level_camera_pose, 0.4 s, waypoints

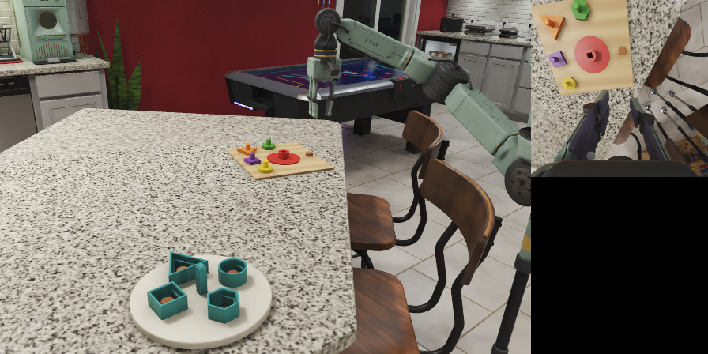R 170 329 1314, 0 100 -1, 97 0 26, 34. Base. Camera 514, 1 38 92, 100 -2 0
R543582579500600499597500526034 B500500500

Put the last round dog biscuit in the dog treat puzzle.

R543582578500600500597500526034 B504488476
